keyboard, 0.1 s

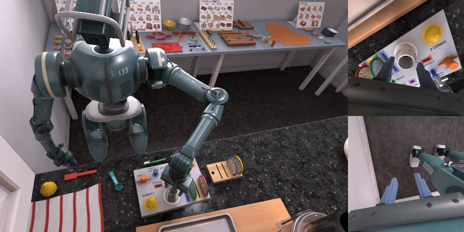R -558 1335 673, 23 96 15, 85 -28 46, 40. L 92 795 315, 0 100 0, -88 0 48, 53. Base. Camera 1814, 9 74 66, 99 -12 0

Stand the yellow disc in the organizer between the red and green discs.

L> r8
